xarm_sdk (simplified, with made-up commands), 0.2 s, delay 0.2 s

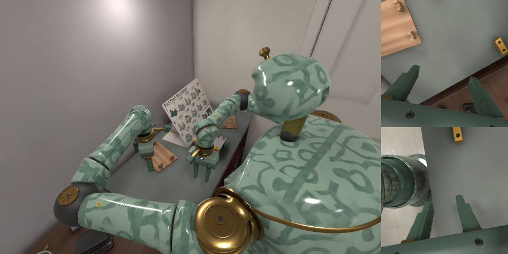R 326 62 917, -10 20 -98, 91 42 -1, 37. L 488 191 981, 1 0 -100, -89 47 0, 80. Base. Camera 4 371 1514, 62 -50 -61, -65 -76 -3
right.set_servo_cartesian([326.2, 62.3, 916.9, -179.4, -12.8, 114.5])
right.set_gripper_position(288)
left.set_servo_cartesian([488.1, 191.1, 980.6, -179.8, 0.2, -117.7])
left.set_gripper_position(620)
base.move(0.0, 0.0, 0.0)

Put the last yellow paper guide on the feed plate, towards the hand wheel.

right.set_servo_cartesian([320.9, 159.7, 892.2, -179.9, -16.2, 114.3])
left.set_servo_cartesian([497.9, 250.1, 960.4, -179.8, 0.3, -111.1])
base.move(0.0, 0.1, 0.0)
